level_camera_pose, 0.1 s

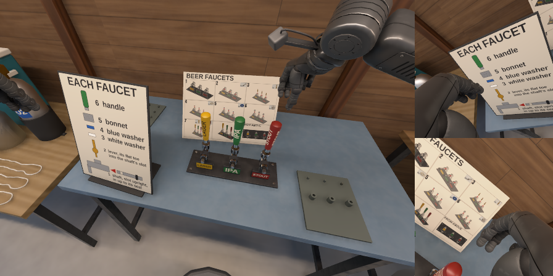R 212 268 411, 0 100 0, 10 0 100, 42, tips 14 18 124, 24 75 126, 6 75 125, -10 40 66, -21 39 59. L -323 196 221, 0 100 0, 16 0 -99, 96, tips 15 12 123, 21 -106 124, 4 -106 125, -13 -107 122, -28 -104 102. Base. Head -9 45. Camera 619, 0 71 70, 100 0 0
R553567353500600500510500600042t500500500i500500500m500500500r500500500l500500500 L419549305500600500516500401096t500500500i500500500m500500500r500500500l500500500 B500500500 E500500

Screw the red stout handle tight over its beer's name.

R554554352500600501492499600042
